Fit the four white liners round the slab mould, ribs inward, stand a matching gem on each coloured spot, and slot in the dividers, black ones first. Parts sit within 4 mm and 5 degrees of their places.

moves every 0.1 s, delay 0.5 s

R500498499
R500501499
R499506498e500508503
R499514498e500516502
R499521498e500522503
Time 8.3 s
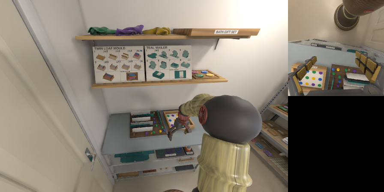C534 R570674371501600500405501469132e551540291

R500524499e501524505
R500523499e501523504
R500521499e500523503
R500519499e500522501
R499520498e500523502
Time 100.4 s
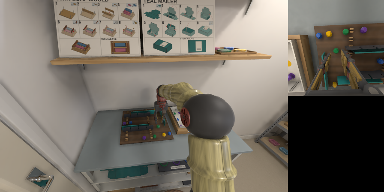C534 R534650391500600500401500490037e541541294

R500516499500500500483
R500509499
R500504499
hold
hold
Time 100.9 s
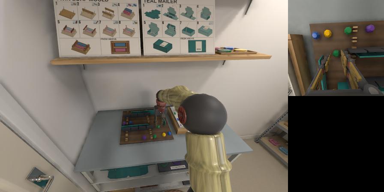C534 R534662391500600500401500490037e540543298

hold
hold
R500499499500500500492
hold
hold
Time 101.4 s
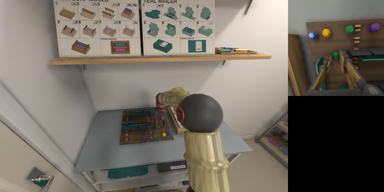C534 R534665391500600500401500489027e540544300

hold
R501489499
R501477499
R500463499
R501456499
R509455502
R520462505500500500500
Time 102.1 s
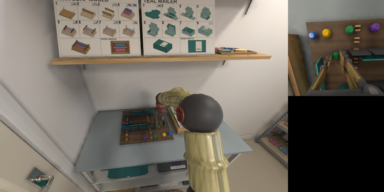C534 R534666391500600500401500489026e540545300

R536478510
R550492514
R558501516
R559502516
R558502516
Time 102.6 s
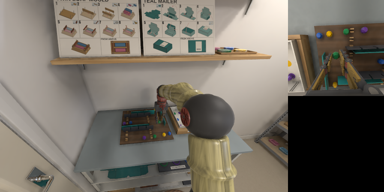C534 R535648391500600500401500490026e541541294

R557502515
R557502515
R557502515
R557502516501500499500
R556502515
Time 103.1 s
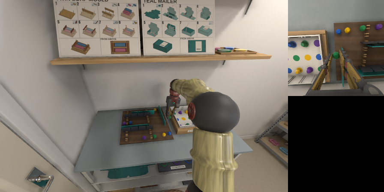C534 R559643398499600499401499490026e548542299

R551501514
R543501512
R531500508
R520499505
R510498502
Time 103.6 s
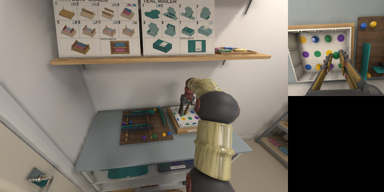C534 R589645406499600499401499490026e559548310

hold
hold
hold
hold
hold
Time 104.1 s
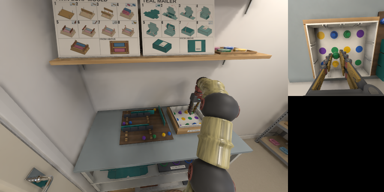C534 R609646412500600500401500490026e568555317

R498498498
hold
hold
hold
R499512499
R499526499
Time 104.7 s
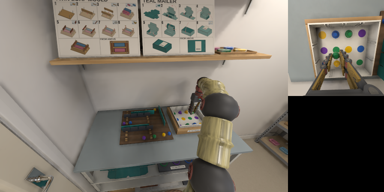C534 R610646412500600500401500490026e569555318

R499534498
R500529499
R499520498
R499510498
R499502499
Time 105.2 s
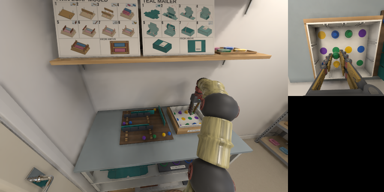C534 R610650412500600500401500490026e569555318

hold
hold
R500499499500500500510
R500499498500500500505
hold
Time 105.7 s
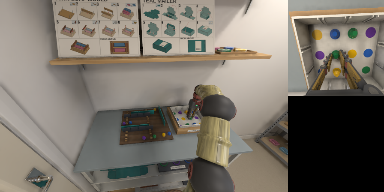C534 R609662412500600500401500490026e570558320

R499499498
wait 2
R499493499
R499486499
R500472499
R500457499
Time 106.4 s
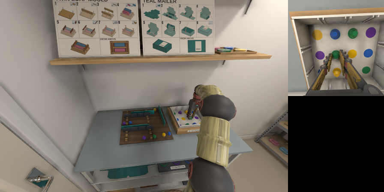C534 R610662412500600500401500490028e570559321

R493453495500501500506
R481463488500504500500
R467479479500507500500
R457493473500509500500
R450501469500511500500
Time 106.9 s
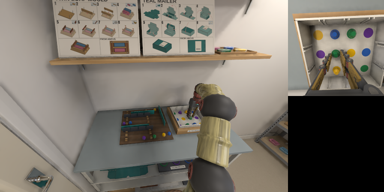C534 R609657412500600500401500490031e569557319

R449504468499512500500
R449503468499512501500
R449504468499511501500
R449504468500511501500
R449504467500511501500
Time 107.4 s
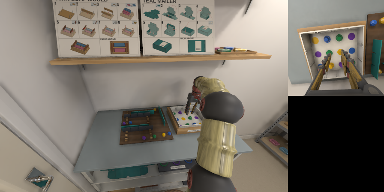C534 R598642405500600500400500498037e562548309

R449504468499511501500
R450507469499511501500
R455513472499510501500
R463520476500509501500
R472522482499507501500
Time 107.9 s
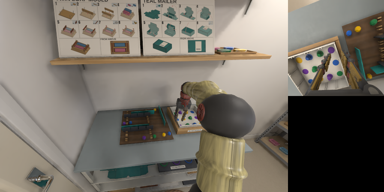C534 R572645389501600500402501519037e551540293

R482517488499504501500
R490510493500502501500
hold
R500499499
hold
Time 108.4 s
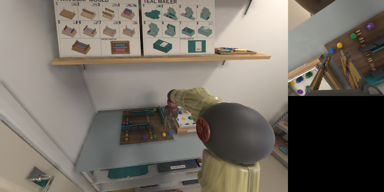C533 R548652375501600501407501537037e544537281

hold
hold
hold
R501498499
hold
